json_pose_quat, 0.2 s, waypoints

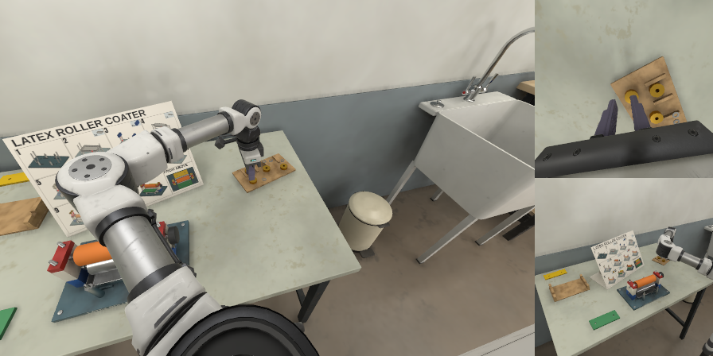R 773 -105 69, 0 0 -100, 100 4 0, 24. Base. Head -15 45. Camera 248 -22 579, 68 -19 -71, -27 -96 0
{"arm": {"position": [0.773, -0.105, 0.069], "rotation": [0.000, 0.694, 0.720, 0.001], "gripper": 0.024}, "base": [0.000, 0.000, 0.000], "head": [-0.268, 0.788]}

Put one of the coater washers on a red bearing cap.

{"arm": {"position": [0.788, -0.144, 0.058], "rotation": [0.003, 0.694, 0.720, 0.003]}}
